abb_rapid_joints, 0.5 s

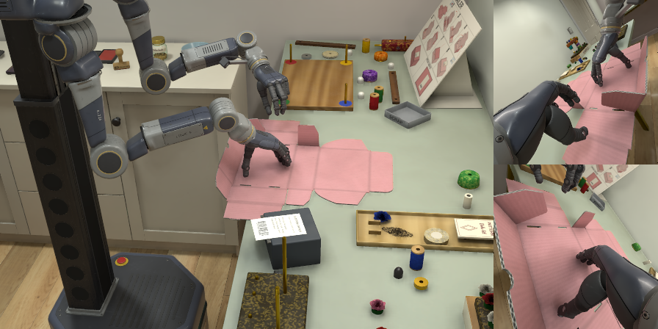R joints 14 15 -36 86 20 -61 -19, 493 -38 16, 3 1 -100, 78 62 3, 96, tips 16 -10 123, 21 106 124, 4 106 126, -13 107 121, -27 103 103. L joints 23 14 -2 85 60 -81 -73, 500 168 80, 23 -36 -91, -56 72 -42, 50, tips 15 -14 124, 24 -79 125, 6 -80 125, -10 -40 66, -22 -39 59. Torso joints 650. Base. Camera 702 -1519 978, -14 83 -54, 99 14 -4
T_ROB_R: MoveAbsJ [14.4,14.9,-36.1,86.2,20.1,-61.2,-18.6], vmax, fine, tool0;
T_ROB_R: g_MoveTo 96.0;
T_ROB_R: Set_thumb [15.7,-9.9,122.6];
T_ROB_R: Set_index [20.7,105.9,124.1];
T_ROB_R: Set_middle [4.2,106.5,125.7];
T_ROB_R: Set_ring [-12.5,106.9,121.4];
T_ROB_R: Set_little [-27.5,103.2,102.8];
T_ROB_L: MoveAbsJ [22.6,13.6,-2.2,85.1,60.2,-80.8,-72.7], vmax, fine, tool0;
T_ROB_L: g_MoveTo 50.5;
T_ROB_L: Set_thumb [14.7,-14.0,124.1];
T_ROB_L: Set_index [24.0,-79.2,125.4];
T_ROB_L: Set_middle [6.0,-79.7,125.5];
T_ROB_L: Set_ring [-9.6,-40.2,65.7];
T_ROB_L: Set_little [-21.7,-39.2,59.1];
Set_torso [650.1];
Set_base [0.0,0.0,0.0];

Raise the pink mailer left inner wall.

T_ROB_R: MoveAbsJ [13.9,15.4,-36.2,84.7,19.9,-61.3,-18.1], vmax, fine, tool0;
T_ROB_R: Set_thumb [16.5,-8.0,123.0];
T_ROB_R: Set_index [20.7,106.1,124.1];
T_ROB_R: Set_middle [2.2,108.5,125.7];
T_ROB_R: Set_ring [-12.6,106.5,122.1];
T_ROB_R: Set_little [-27.8,104.8,102.4];
T_ROB_L: MoveAbsJ [32.3,3.2,6.1,82.9,68.8,-88.4,-89.1], vmax, fine, tool0;
T_ROB_L: g_MoveTo 50.4;
T_ROB_L: Set_thumb [14.8,-14.1,124.1];
T_ROB_L: Set_index [23.9,-79.3,125.4];
T_ROB_L: Set_middle [6.0,-79.8,125.4];
T_ROB_L: Set_ring [-9.6,-39.9,65.6];
T_ROB_L: Set_little [-21.3,-39.3,58.7];
